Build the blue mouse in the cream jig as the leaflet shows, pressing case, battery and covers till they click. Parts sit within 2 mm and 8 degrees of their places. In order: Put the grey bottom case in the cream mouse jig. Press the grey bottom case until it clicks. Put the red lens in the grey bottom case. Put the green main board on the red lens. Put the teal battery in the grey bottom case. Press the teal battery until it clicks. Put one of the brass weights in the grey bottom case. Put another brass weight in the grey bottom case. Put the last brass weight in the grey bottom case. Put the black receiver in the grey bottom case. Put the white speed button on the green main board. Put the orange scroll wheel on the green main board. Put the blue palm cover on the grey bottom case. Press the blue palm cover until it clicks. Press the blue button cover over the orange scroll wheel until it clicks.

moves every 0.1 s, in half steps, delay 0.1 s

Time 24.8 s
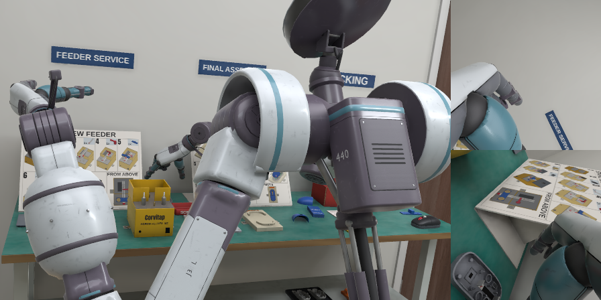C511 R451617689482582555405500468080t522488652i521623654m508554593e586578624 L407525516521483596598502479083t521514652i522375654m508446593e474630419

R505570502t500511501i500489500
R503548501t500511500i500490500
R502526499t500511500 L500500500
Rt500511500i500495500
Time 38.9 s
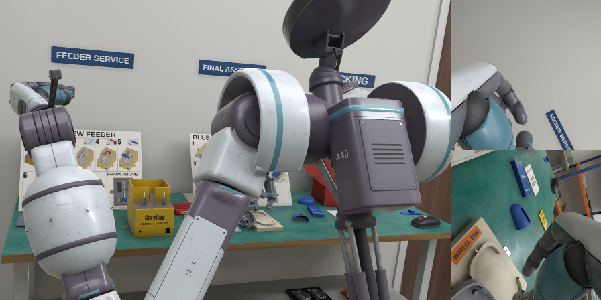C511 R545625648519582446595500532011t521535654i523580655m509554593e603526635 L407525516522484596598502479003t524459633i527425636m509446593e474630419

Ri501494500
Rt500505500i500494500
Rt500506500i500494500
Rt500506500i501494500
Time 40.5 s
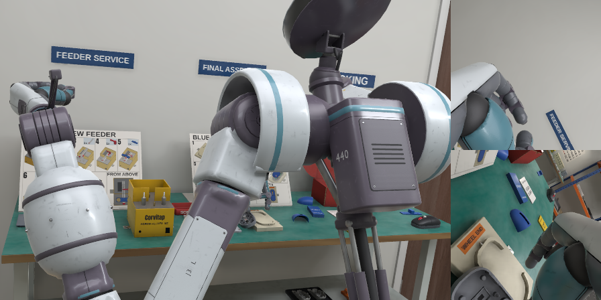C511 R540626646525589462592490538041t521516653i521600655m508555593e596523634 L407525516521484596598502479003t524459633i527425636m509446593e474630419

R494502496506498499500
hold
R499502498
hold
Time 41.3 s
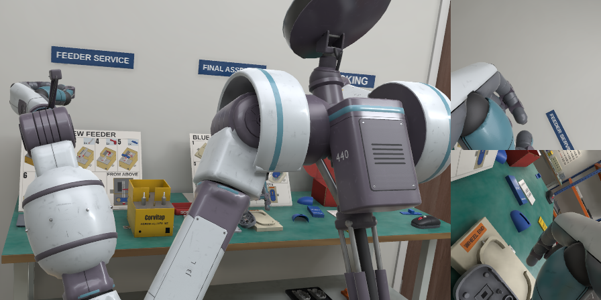C511 R539628645526590466592488538044t521514653i521602655m508555593e595524634 L407525516521484596598502479003t524459633i527425636m509446593e474630419

R503524501
R504516503
R504512503
R505510502e496498500
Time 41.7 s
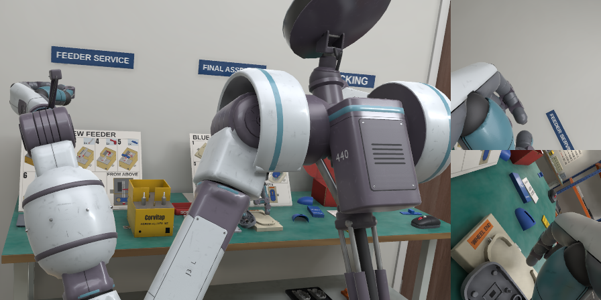C511 R539631646526590465592488538044t521514653i521602655m508555593e594526635 L407525516522484596598502479003t524459633i527425636m509446593e474630419

Re496498500
hold
hold
hold
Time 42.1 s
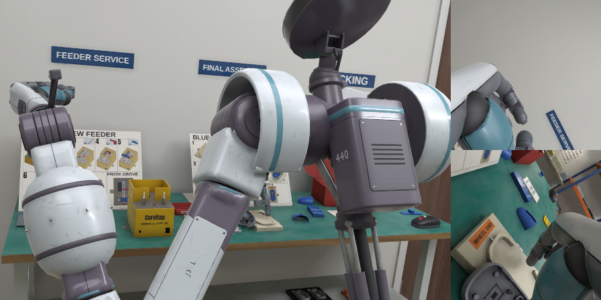C511 R540632646526590465592488538044t521514653i521602655m508555593e594526634 L407525516522484596598502479003t524459633i527425636m509446593e474630419

R508496503
R515492504
R520488506
R520490506
R521490508
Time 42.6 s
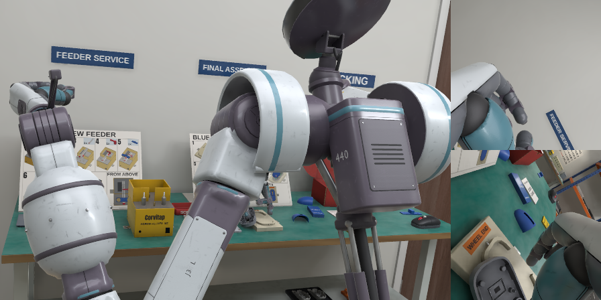C511 R542631647526590466592488538044t522513653i521602655m508555593e597525635 L407525516522484596598502478003t524459633i527425636m509446593e474630419

R521492508
R521494508
R523498507
R523500507
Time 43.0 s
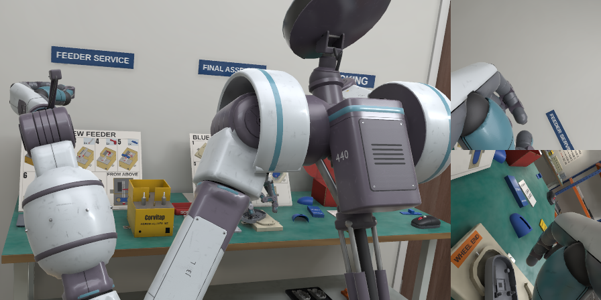C511 R547629648526590465592488538047t522511653i521602655m508555593e602523635 L407525516522484596598502478003t524459633i527425636m509446593e474630419

R523500507t499505500
R518502505t499510500
R511502504t499514500
Rt500518500
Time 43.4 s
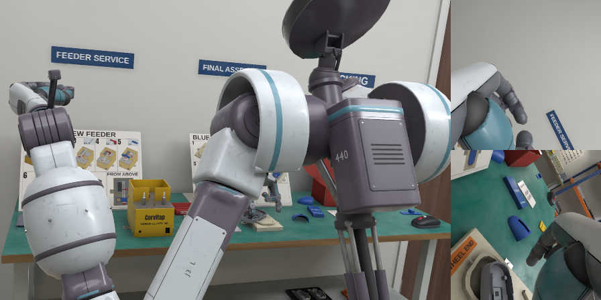C511 R549629649525590465592489538056t521501653i521602655m508555593e604523635 L406525516521484596598502479003t524459633i527425636m509446593e474630419

R507502501501498497500t500521500
Rt501508500
R500496500t500498500
R496476500499496498500t500495501e496478497
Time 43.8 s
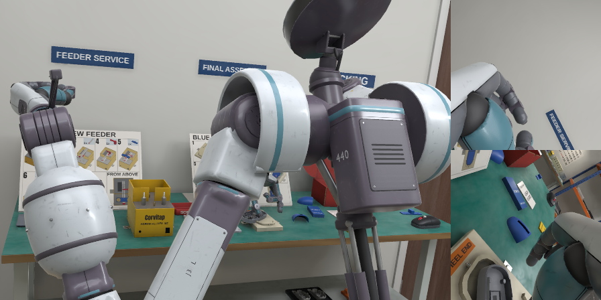C511 R551629649526590466591488539038t521520653i521602655m508555593e605523635 L407525516522484596598502478003t524459633i527425636m509446593e474630419

R496458500499492498500t500495500e498466496
R492464497499480498500t500497500e494468496
R491486495497470499500e492480497
R488498497497464499500
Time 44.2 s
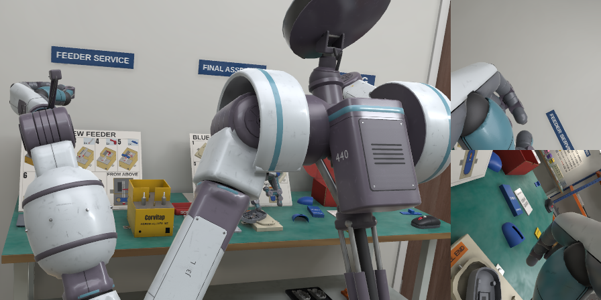C511 R550623649530590468587487548044t521514653i521602655m508555593e604517635 L407525516522484596598502478003t524459633i527425636m509446593e474630419

R487500495496462497500
R489502494496460497500
R489500494497460499500
R489500494497462499500e494480496
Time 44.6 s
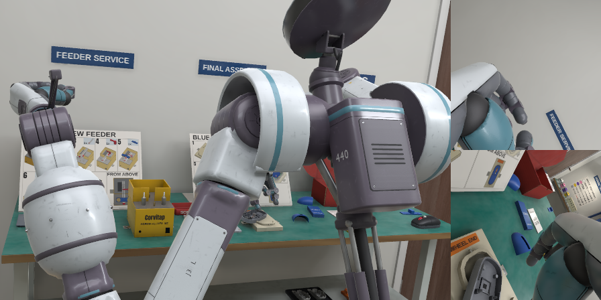C511 R548623649540588475571488570044t521514653i521602655m508555593e601514634 L407525516522484596598502479003t524459633i527425636m509446593e474630419

R489500494499462498500e487478495
R489500494499462498500
R490502493496462497500
R489498496497462499500
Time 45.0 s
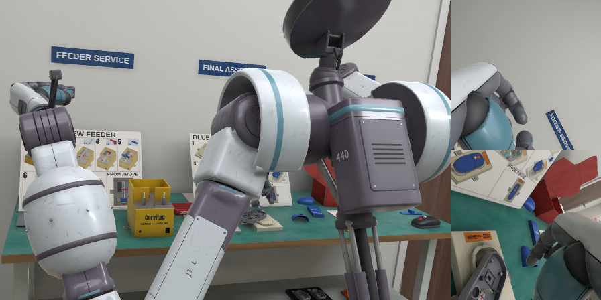C511 R546623648546587486549488586044t521514653i521602655m508555593e600510633 L407525516521484596598502479003t524459633i527425636m509446593e474630419

R490500493497462499500
R490500493497462499500e505476496
R490500493497462499500
R489500496499462498500
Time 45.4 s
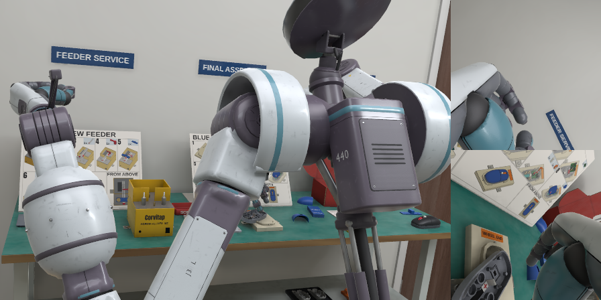C511 R544623647550587495527490596044t521514653i521602655m508555593e600508633 L407525516522484596598502478003t524459633i527425636m509446593e474630419

R493502494499462498500
R493500494499462498500e522494501
R493500494498462496500e536512505
R493502494498462496500e544526508
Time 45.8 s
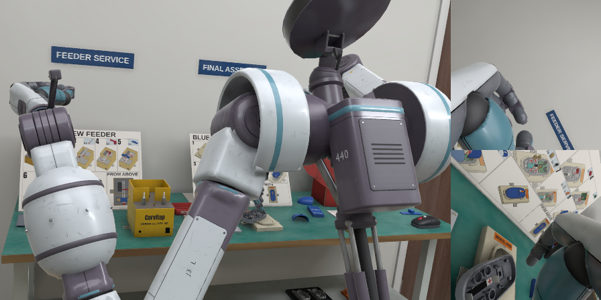C511 R542623647551585510496490599044t521514653i521602655m508555593e604506633 L407525516522484596598502478003t524459633i527425636m509446593e474630419

R493502494501462497500e548528508
R493500494501462497500e547524507
R495504494501462497500e554530506 Le496502500
R494500496501462497500e562528504
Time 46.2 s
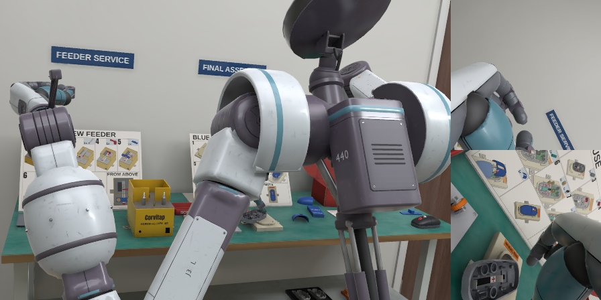C511 R540623646549584524469491595044t521514653i521602655m508555593e613511634 L407525516522484596598502478003t524459633i527425636m509446593e473631419

R494500496499462498500e563528502
R496504495499462498500e562530500
R497506495499460498500e563532497
R496502495501460497500e566528496
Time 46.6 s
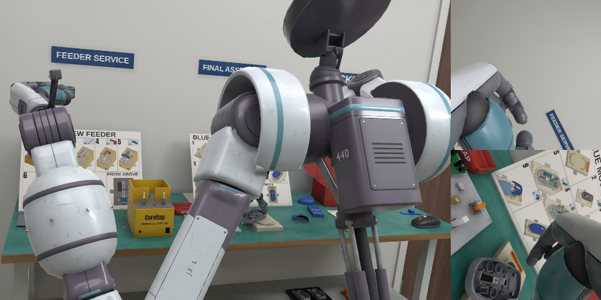C511 R539623646542583536444492583044t521514653i521602655m508555593e625517634 L407525516522484596598502478003t524459633i527425636m509446593e473631419

R496500495501462497500e567532493
R496500495501464497500e566534491
R496506497499466498500e568534490
R497512499499472498500
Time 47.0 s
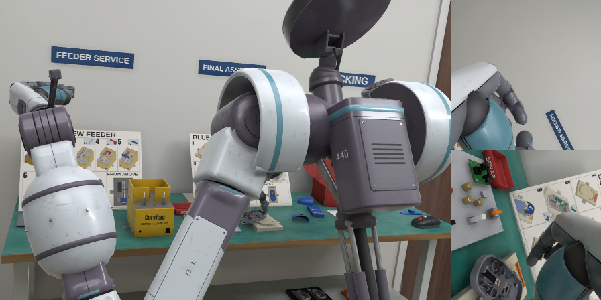C511 R537623645533582547424493565044t521514653i521602655m508555593e637523633 L407525516522484596598502478003t524459633i527425636m509446593e474630419

R500518500500482500500
R500514500500492500500
hold
hold
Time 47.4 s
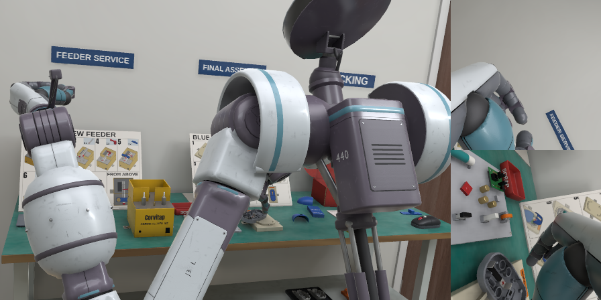C511 R537625645528581551417494556044t521514653i521602655m508555593e641525632 L407525516522484596598502479003t524459633i527425636m509446593e473630419

hold
R499514498500500504500
R499528498499500507500
R501532497
R500522500
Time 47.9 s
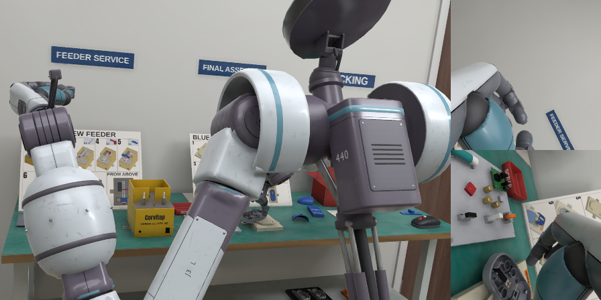C511 R536629645526582550418492556044t521514653i521602655m508555593e641529632 L407525516522484596598502478003t524459633i527425636m509446593e473630419

R499518498501498502500
R499516498e510524498
R502510499
hold
